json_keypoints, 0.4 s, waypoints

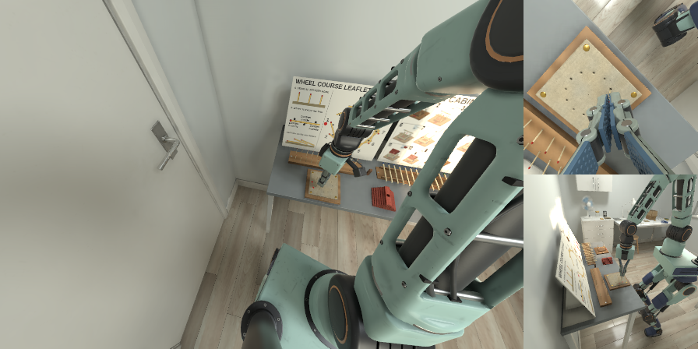R 387 125 77, 0 0 -100, -97 25 0, 1. Camera -18 168 647, 48 26 -84, 47 -88 0
{"arm": {"points": [387.2, 125.6, 197.5, 397.4, 122.6, 77.5, 377.0, 127.9, 77.5]}}

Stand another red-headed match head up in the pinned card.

{"arm": {"points": [386.6, 126.1, 194.4, 396.4, 123.2, 74.4, 377.1, 128.3, 74.4]}}
